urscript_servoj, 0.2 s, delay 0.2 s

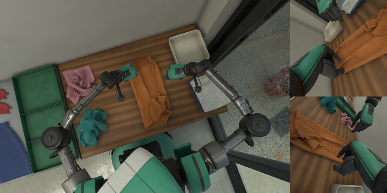R joints 118 80 -113 104 122 -59 -64, 477 -302 123, 9 -1 -100, 25 97 1, 13, tips 15 27 124, 15 66 125, 6 44 74, -10 40 66, -21 39 59. L joints 93 20 -83 85 85 -56 -25, 558 -82 135, 24 4 -97, -12 99 2, 13, tips 15 -27 125, 15 -66 126, 6 -44 74, -10 -40 66, -22 -39 59. Torso joints 204. Base. Camera 262 -72 1164, 16 -5 -99, -31 -95 0
servoj([2.0585, 1.4014, -1.9754, 1.8138, 2.1366, -1.0372, -1.1208]) # right
rq_move(220) # right
set_thumb([0.015, 0.027, 0.124]) # right
set_index([0.015, 0.066, 0.125]) # right
set_middle([0.006, 0.044, 0.074]) # right
set_ring([-0.010, 0.040, 0.066]) # right
set_little([-0.021, 0.039, 0.059]) # right
servoj([1.6298, 0.3547, -1.4500, 1.4761, 1.4762, -0.9721, -0.4283]) # left
rq_move(221) # left
set_thumb([0.015, -0.027, 0.125]) # left
set_index([0.015, -0.066, 0.126]) # left
set_middle([0.006, -0.044, 0.074]) # left
set_ring([-0.010, -0.040, 0.066]) # left
set_little([-0.022, -0.039, 0.059]) # left
set_torso([0.204])
set_base([0.000, 0.000, 0.0000])

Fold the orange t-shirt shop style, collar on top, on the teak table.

servoj([1.9782, 1.1896, -1.9271, 1.5048, 2.2799, -1.0771, -1.3725]) # right
rq_move(219) # right
set_ring([-0.010, 0.041, 0.065]) # right
servoj([1.5982, 0.6485, -1.3975, 1.8171, 1.5378, -0.9993, -0.3119]) # left
set_little([-0.021, -0.039, 0.059]) # left
